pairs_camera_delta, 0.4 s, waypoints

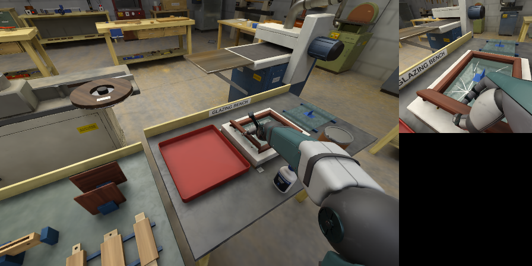R 229 1 770, -50 24 83, 79 -27 56, 9, tips 16 30 124, 15 64 125, 7 45 62. Base. Head 59 43. Camera 622, 0 -73 -68

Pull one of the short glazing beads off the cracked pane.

position x=-10 y=+6 z=-3 rotation rx=+1.3 ry=-0.3 rz=+2.9 grip=-9 thumb thumb_x=+0 thumb_y=+15 thumb_z=-5 index index_x=+2 index_y=-16 index_z=-5 middle middle_x=+0 middle_y=+0 middle_z=+0 | base forward=+0 left=+0 turn_left=+0.0
